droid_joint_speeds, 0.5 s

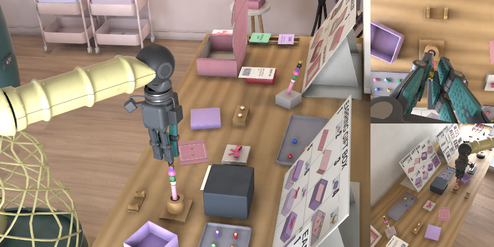R joints 103 56 77 102 97 87 -117, 749 -319 185, 0 0 -100, 30 95 0, 12. Torso joints 606. Camera 1055 -1343 945, -20 82 -54, 98 19 -8

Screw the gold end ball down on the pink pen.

[-0.01, 0.00, 0.01, 0.00, 0.00, 0.00, 0.27, 0.91, -0.002]
